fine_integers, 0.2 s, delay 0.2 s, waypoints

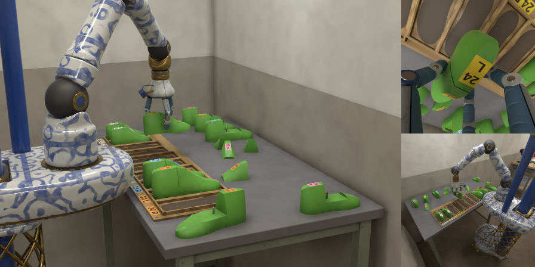R 406 319 974, 0 -1 -100, -5 100 -1, 44, tips 0 -44 148, 20 12 147, -19 13 147. Base. Camera -112 -1463 1456, 33 90 -27, 94 -35 -2
40586,31889,97389,724,-31381,102,4447,0,-4395,14779,2014,1226,14745,-1894,1334,14745,0,0,0

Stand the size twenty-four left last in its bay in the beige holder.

35012,41266,97067,-20,-31373,-9,2947,0,-2846,14490,1846,279,14525,-1701,315,14513,-19,-81,-5
